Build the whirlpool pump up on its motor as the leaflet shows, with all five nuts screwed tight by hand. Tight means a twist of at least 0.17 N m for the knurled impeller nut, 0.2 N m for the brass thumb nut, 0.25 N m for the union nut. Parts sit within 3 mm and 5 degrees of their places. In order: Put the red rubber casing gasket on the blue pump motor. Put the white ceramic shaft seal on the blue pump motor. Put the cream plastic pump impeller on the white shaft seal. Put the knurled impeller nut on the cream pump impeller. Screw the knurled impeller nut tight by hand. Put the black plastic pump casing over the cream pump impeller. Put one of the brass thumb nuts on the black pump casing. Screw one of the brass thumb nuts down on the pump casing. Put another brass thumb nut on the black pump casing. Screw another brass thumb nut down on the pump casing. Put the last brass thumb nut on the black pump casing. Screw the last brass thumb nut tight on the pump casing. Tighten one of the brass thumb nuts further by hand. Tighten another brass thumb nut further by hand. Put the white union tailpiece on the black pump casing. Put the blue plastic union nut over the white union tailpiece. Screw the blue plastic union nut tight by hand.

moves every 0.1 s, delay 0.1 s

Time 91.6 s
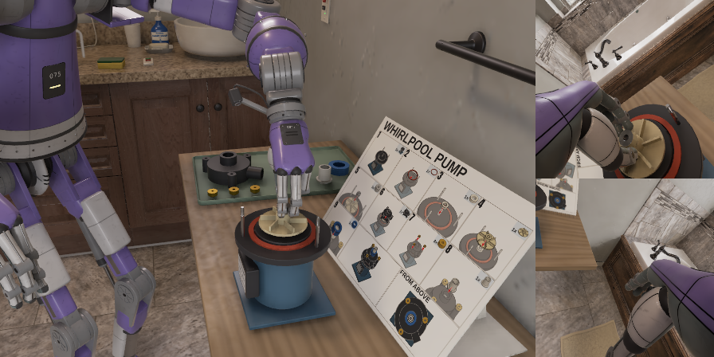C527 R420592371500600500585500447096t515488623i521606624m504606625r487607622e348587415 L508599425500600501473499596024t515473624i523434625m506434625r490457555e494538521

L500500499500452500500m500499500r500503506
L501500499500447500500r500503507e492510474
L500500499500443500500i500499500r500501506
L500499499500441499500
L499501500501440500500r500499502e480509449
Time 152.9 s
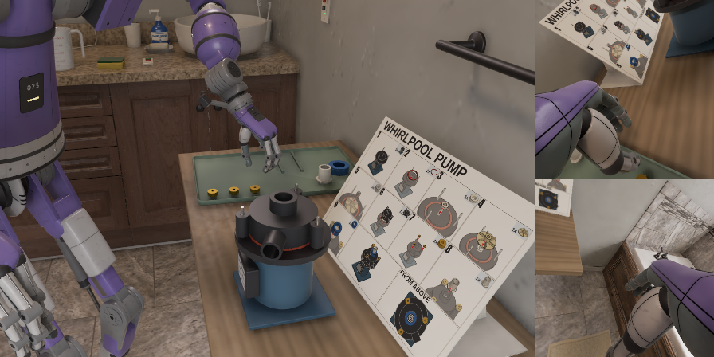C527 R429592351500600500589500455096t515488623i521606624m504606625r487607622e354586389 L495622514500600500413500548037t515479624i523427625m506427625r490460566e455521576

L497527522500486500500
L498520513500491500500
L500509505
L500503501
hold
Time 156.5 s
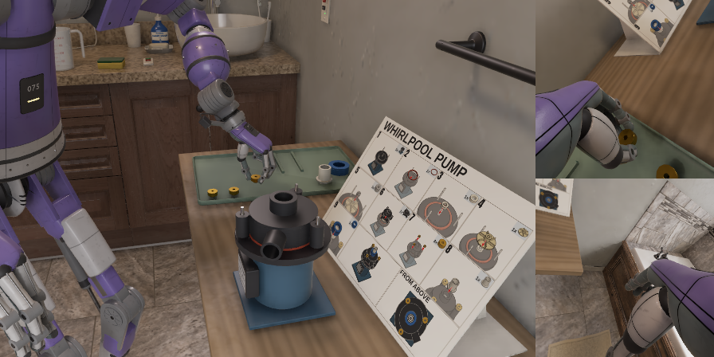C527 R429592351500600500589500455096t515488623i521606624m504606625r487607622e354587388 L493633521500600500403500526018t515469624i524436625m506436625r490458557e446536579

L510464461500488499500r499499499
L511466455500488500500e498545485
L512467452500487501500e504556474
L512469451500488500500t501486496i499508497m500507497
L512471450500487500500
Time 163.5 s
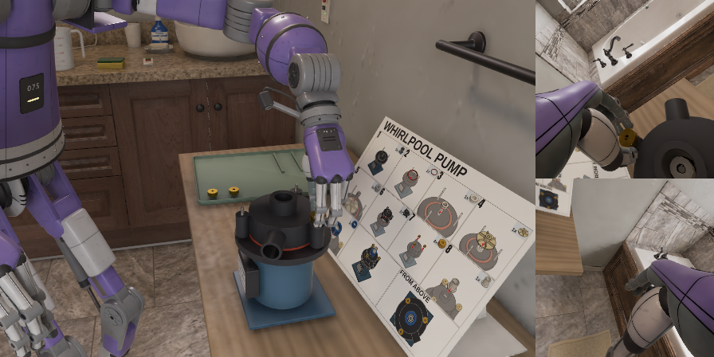C527 R429592351500600500589500455096t515488623i521606624m504606625r487607622e354587388 L522596413500600501471499596025t515473624i524433625m506433625r489457556e491534504

L500500500499459500500t500502500r500502505
L500500499500456500500m500499500r501503506
L500500499500452500500i500499500r501503507
L500500499500448500500r500501505e495506469
L500500500500448500500r500500504
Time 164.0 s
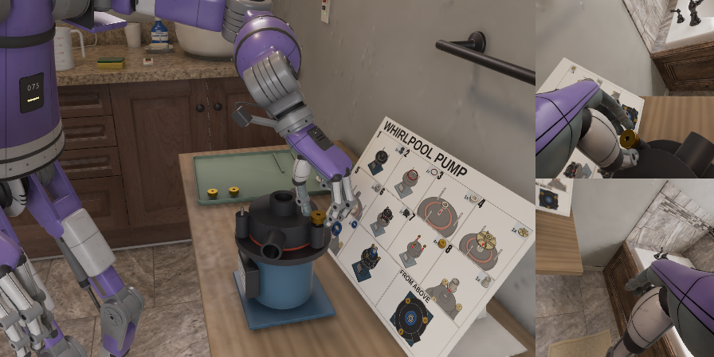C527 R429592351500600500589500455096t515488623i521606624m504606625r487607622e354586389 L522596413500600500412500548028t515475624i524432625m506432625r490460563e490535501

L501500500501448500500
L500500500501448500500e484505451
L499500500501447500500
L499500500501447500500
L498501501501457501500t500501500i500504500m500504500
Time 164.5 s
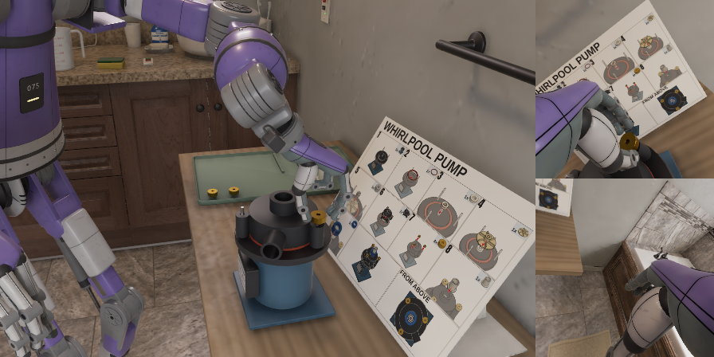C527 R429592351500600500589500455096t515488623i521606624m504606625r487607622e354586388 L522595413500600499408500461029t515476624i524431625m506431625r490460566e484537480

L498501501501476501500
Li500504500m500504500
Lt501498500i499500500m500499500
L500500500501509500500t501489498i499504499m500503499r500500499
L500500500500528500500t500496500i500503500m500502500r500500501e518498529
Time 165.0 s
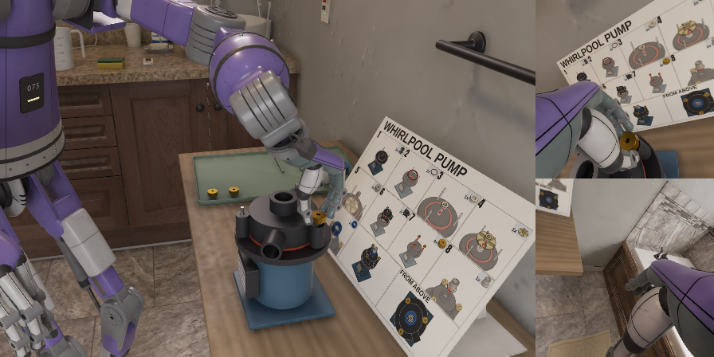C527 R429592351500600500589500455096t515488623i521606624m504606625r487607622e354586389 L522596413500600500423500436025t515475624i523435625m506435625r490460566e477538468

L500500500500543500500t500500501i501499500m500499500r500500501
L500500502500551500500t501490498i500503499m500504499r500499499
L500501501500552500500t502478493i499508497m499508496r500500497e520495550
L500500500500553500500t502474490i498512496m499511495r500500497
L501500500500553501500t501477492m500508497r500500497
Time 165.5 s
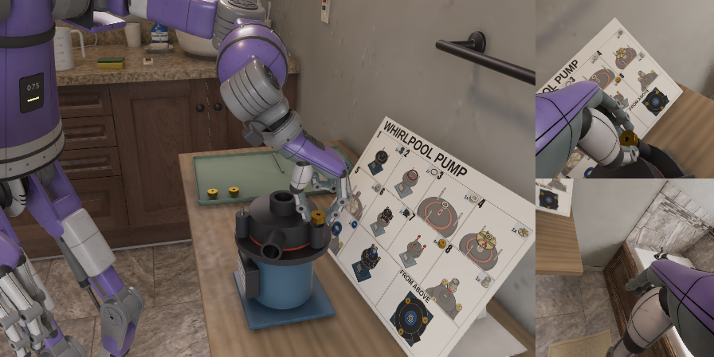C527 R429592351500600500589500455096t515488623i521606624m504606625r487607622e354586389 L521596413500600500400500508017t517470624i524437625m506439624r490460564e487537487

L501500501499552501500t500477492i498513496m500510497r500500497e508492538
L501500501499550501500t500478492r500500497
L500500500499547500500t500479493i498512497m500509497r500500497e504490521
L500500500499544500500t499482494i498511497m500508497r500499497
L500500501499541500500t499484495i499510497m500507497r500499497
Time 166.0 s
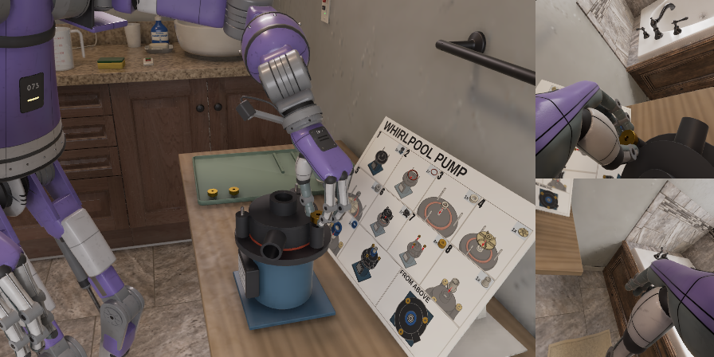C527 R429592351500600500589500455096t515488623i521606624m504606625r487607622e354586389 L521596413500600500441500581017t517470624i524437625m506439624r490460559e491533504

L501500501500540500500t499486496i499508498m500506498
L501500500500539500500t499488497r500499498
L500500500500541501500t499489497i498507498m500505498
L500501501500542501500t499491497i499506498m500504498
L500501501499530501500t499496499i500503499m500502499
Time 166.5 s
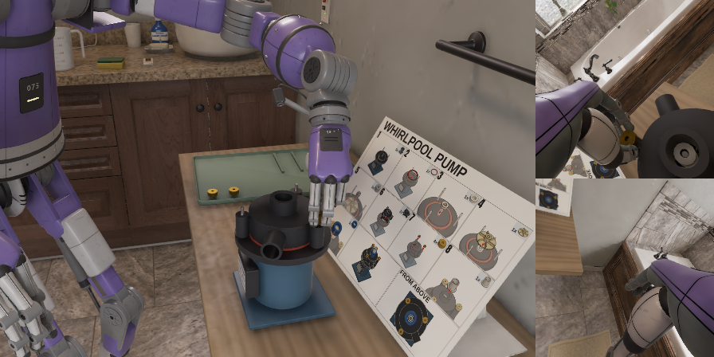C527 R429592351500600500589500455096t515488623i521606624m504606625r487607622e354586389 L522596413500600500508500600018t516470624i524437625m506438625r490458556e490536501

L500500500500513500500t500501500i501500500m500501500r500501501
L500500501500489500500t500501500i500499500m500499500
L500500501501470500500t500501500i500498500m500498500e507490528
L500500501500461500500t500502500i499497500m500498500
L500500500499460500500t500503500i499497500m500497500
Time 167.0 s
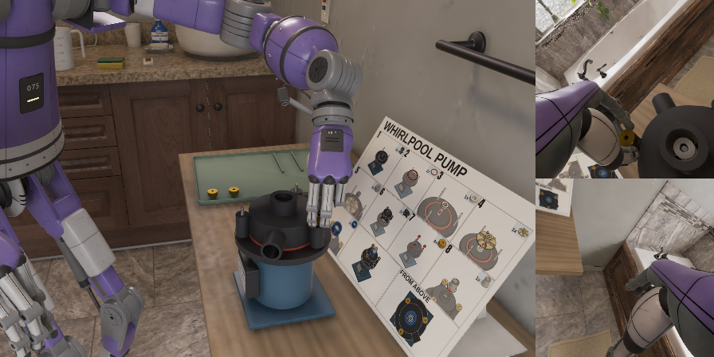C527 R429592351500600500589500455096t515488623i521606624m504606625r487607622e354587389 L522596413500600501501499600022t516472624i525434626m506435625r490459557e489536499

L500500499499461500500i500497500
L499500499500461500500i500499500e501493504
L499499500500459500500i500499500m500499500r500501504
L500499500499457500500t499500500m500499500r500501506
L501499499499453500500r500501506
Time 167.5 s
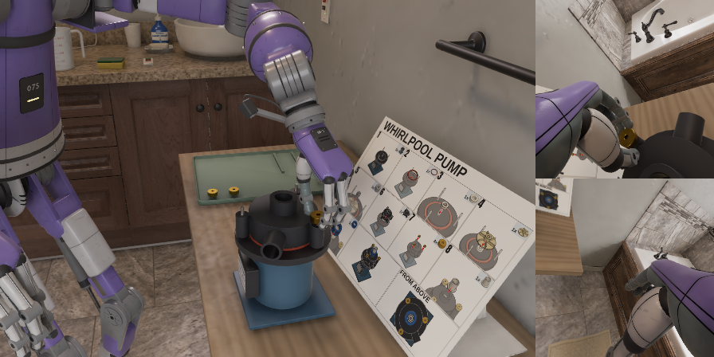C527 R429592351500600500589500455096t515488623i521606624m504606625r487607622e354587388 L522596414500600500436499577028t516475624i524431626m506432625r490460559e491531505

L501500499500450500500t499500500r500500505e495505471
L499500499501448500500
L500499499501447499500
L499500500501447500500r500500501e485506452
L499500500501448500500
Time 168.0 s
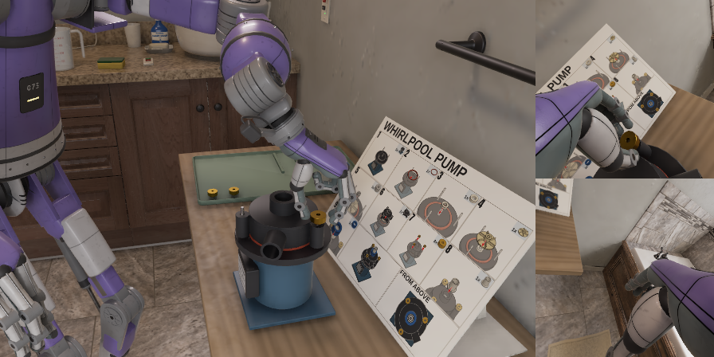C527 R429592351500600500589500455096t515488623i521606624m504606625r487607622e354586389 L522596413500600499400500499029t515475624i524431626m506432625r490460565e488534490

L499500500501449500500
L498501500501454500500t501500500i500505500m500503500
L498501500501472500500i500506500m500504500
Li500506500m500504500
Lt500498500i500501500m500501500
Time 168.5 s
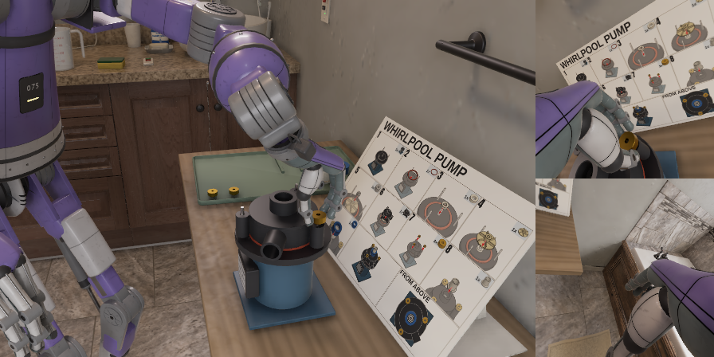C527 R429592351500600500589500455096t515488623i521606624m504606625r487607622e354586389 L522596413500600500424500435025t515476624i524436626m506435625r490460566e478537468

L500500501500506501500t501489498i499504499m500503499r500500499
L500500500500524500500t500497500i500501500m500502500r500500501e517497526
L501500500500541500500i500502499m500501500
L501500501500550500500t500489497i499507498m500505498r500500499
L500500501500553501500t501478493i498511496m499509496r500500497e521493551
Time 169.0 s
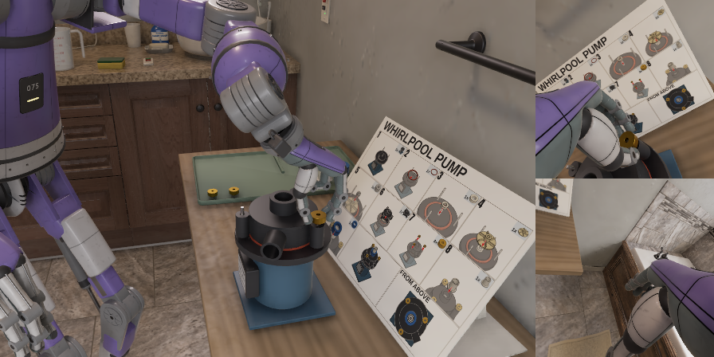C527 R429592351500600500589500455096t515488623i521606624m504606625r487607622e354587389 L522596413500600500405500469021t516474624i524438625m506437625r490460566e483536476

L500500501500552500500t501476492
L500500501500551500500t500478493i498511497m500509497r500500497
L500500502500553501500t500480494m500508497r500500497e509492540
L500500502500551501500t499482494r500500497
L500500501499547500500t499484495i499510497m500508497r500500497
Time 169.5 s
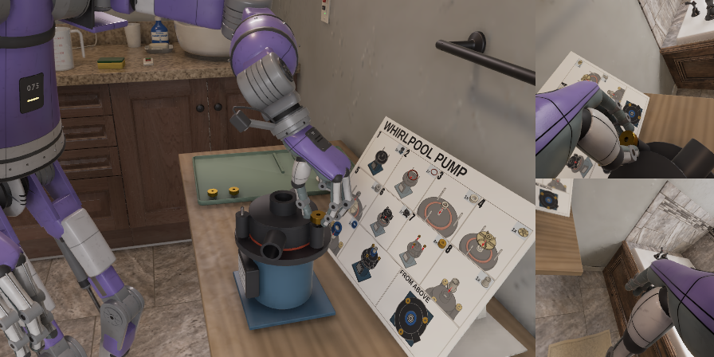C527 R429592351500600500589500455096t515488623i521606624m504606625r487607622e354586389 L521596413500600501417500556018t517471624i523438626m506438625r490460561e490533499

L500501502499543500500t498487496i499509497m500506498r500499497e503491513
L501500502499540501500t498489497i499508498m500505498r500499497
L501500501500538500500t499491498i499507498m500505498
L501501501500538500500t499492498r500499498
L501500501500540500500
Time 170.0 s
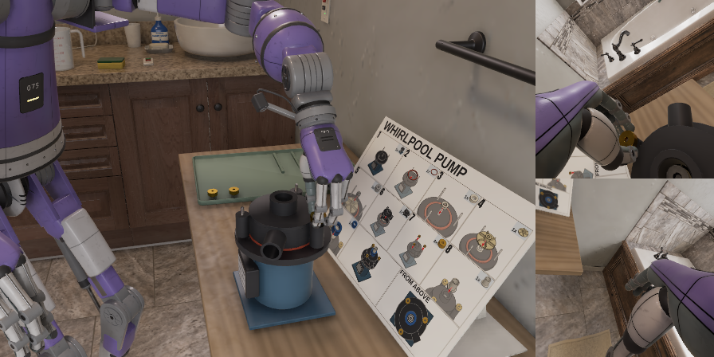C527 R429592351500600500589500455096t515488623i521606624m504606625r487607622e354586389 L521596413501600500475500597019t515471624i524438626m506437625r490459557e491530504

L501501501500542500500t499492498i499506498r500499499
L501501501499535500500r500498499
L501500501499520501500
L501500501t499491497
Lt499490497
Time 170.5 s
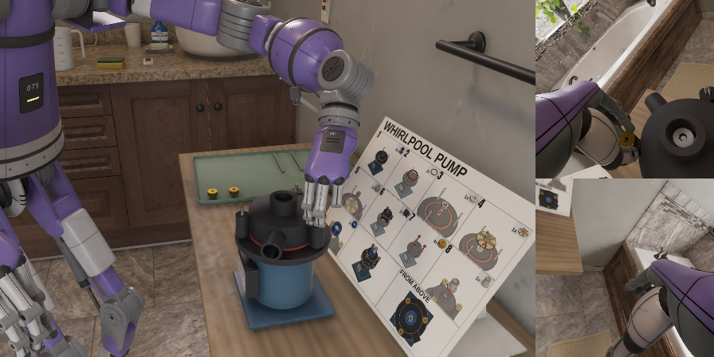C527 R429592351500600500589500455096t515488623i521606624m504606625r487607622e354586389 L521596413500600499527501596019t515472624i524438626m507437625r490456555e488537494

Li498507498
Lt500495499i499504499m500503499
Lt500499500i500501500m500501500
L501500501501492499500t500501500i500499500m500499500
L501500501501477499500t500502500i500498500m500499500
L501500501500464500500t500502500i500498500m500498500
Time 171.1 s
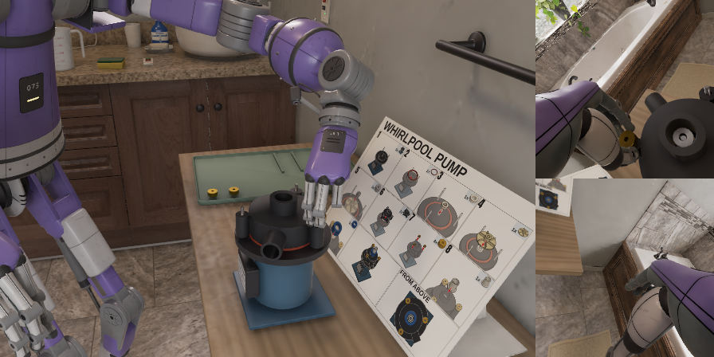C527 R429592351500600500589500455096t515488623i521606624m504606625r487607622e354586389 L521596413500600500524500597021t515472624i524437626m507436625r490456555e489537495

L501500501499460500500t500503500i500498500m500498500
L500500500499461500500t500502500i500498499m500497499
L499500500499462500500t500501500
L499500499500461501500m500499500
L500499499500460500500i500497500r500502504
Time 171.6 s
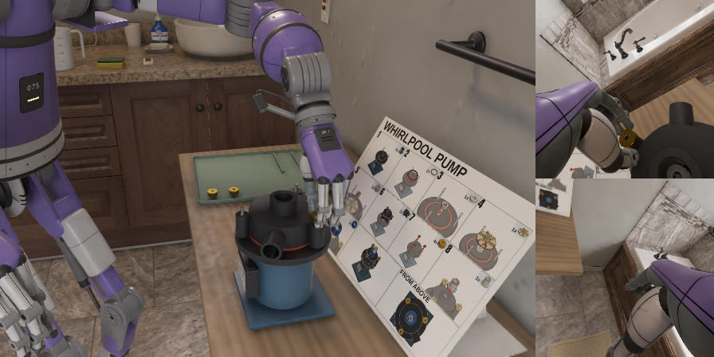C527 R429592351500600500589500455096t515488623i521606624m504606625r487607622e354586389 L522596413500600500460500592027t515475624i524433625m507432624r490456555e491531505

L501499499500456500500r500502506
L501500500499451500500i499499500m500499500r500503506
L500500499500448500500r500501505
L499500499500448499500r500501504
L499500499501447500500r500500503e487506454
